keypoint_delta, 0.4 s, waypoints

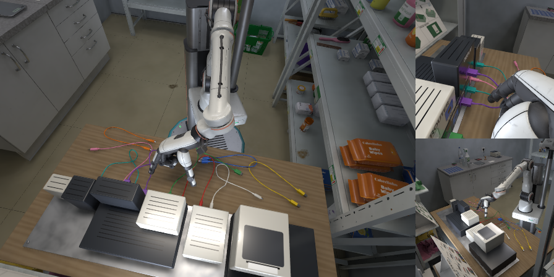R -93 701 311, -8 89 -44, -95 6 29, 100, tips 21 -16 175, 22 149 176, 9 62 106, -14 57 94, -30 56 84. Base. Camera 810, 5 82 57, 100 -5 0

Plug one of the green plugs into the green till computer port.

R496551488478502506518490474t500515502i500479502m500500499r500501499l500500500 B500500500
